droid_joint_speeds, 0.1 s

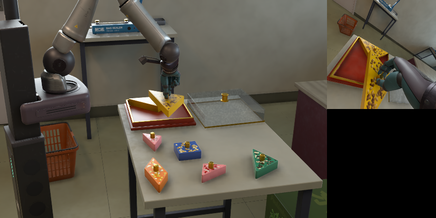R joints 14 32 -16 109 58 56 -128, 467 -81 141, -1 -1 -100, 50 87 -1, 9, tips 15 37 124, 23 62 123, 4 60 121, -10 40 66, -21 39 60. Torso joints 750. Base. Camera -332 -1574 792, 43 82 -39, 88 -47 0

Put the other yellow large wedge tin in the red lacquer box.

[-0.26, -0.24, 0.27, 0.63, 0.48, -0.66, -0.08, 1.00, 0.000, 0.000, 0.000, 0.000, 0.000, 0.000, 0.000, 0.000, 0.000, 0.000, 0.000, 0.000, 0.000, 0.000, 0.000, 0.000, 0.000, 0.000, 0.00]
